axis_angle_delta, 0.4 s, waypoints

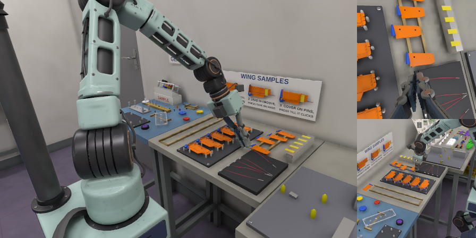R 492 -42 40, 26 -36 -90, 4 -93 38, 3. Base. Camera -116 -423 423, 59 71 -38, 75 -66 -7

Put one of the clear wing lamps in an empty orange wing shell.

position: 13.3 9.3 1.3; rotation: 0.57 0.04 -0.82 9.8; gripper: 0.0
base: 0.0 0.0 0.0
